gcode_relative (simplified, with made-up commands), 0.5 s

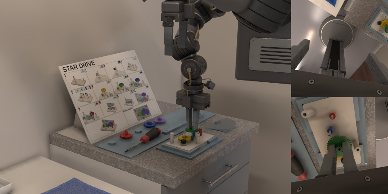R 340 -244 69, 0 0 -100, -96 29 0, 13. L 315 38 394, 0 0 -100, 0 -100 0, 110. Camera -27 1119 593, 35 -89 -29, -93 -37 0

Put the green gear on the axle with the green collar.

T1 G91 G1 X-0.1 Y-0.3 Z-20.2 A0.0 B0.2 C0.0 S28.0
